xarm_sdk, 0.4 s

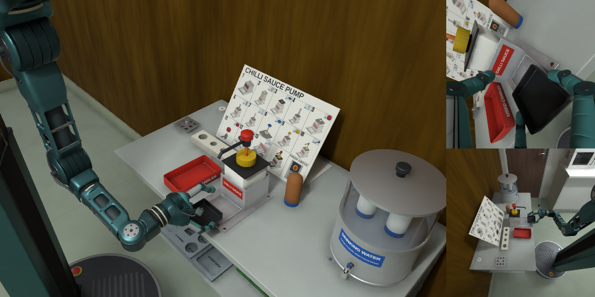R 432 -94 73, 73 42 -53, -46 -26 -85, 99, tips 0 -56 152, 51 29 152, -50 29 153. Base. Camera 310 -855 907, 18 76 -62, 97 -23 1
arm.set_servo_cartesian([432.3, -94.2, 72.5, -122.1, 0.5, -60.3])
arm.set_gripper_position(569)
arm.move_thumb(0.0, -56.4, 152.3)
arm.move_index(50.7, 29.3, 152.3)
arm.move_middle(-50.5, 29.2, 152.5)
base.move(0.0, 0.0, 0.0)

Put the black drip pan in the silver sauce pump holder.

arm.set_servo_cartesian([445.7, -86.1, 73.2, -122.1, 0.5, -60.3])
arm.set_gripper_position(482)
arm.move_thumb(0.0, -56.0, 152.2)
arm.move_index(33.7, 19.3, 151.3)
arm.move_middle(-34.5, 20.2, 150.5)
